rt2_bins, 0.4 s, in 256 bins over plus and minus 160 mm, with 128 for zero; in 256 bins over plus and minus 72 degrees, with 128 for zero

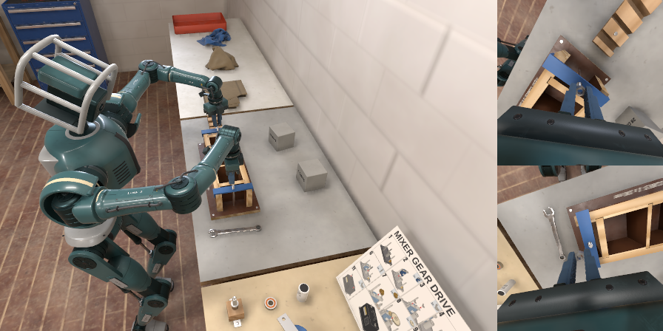R 483 31 203, -1 -1 -100, -13 99 0, 16. L 420 459 162, 0 1 -100, 81 59 1, 16. Base. Camera 499 -833 1065, 4 73 -68, 100 -5 1

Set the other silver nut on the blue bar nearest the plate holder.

0 132 146 102 128 128 148 254 128 128 128 128 128 128 254 128 128 128
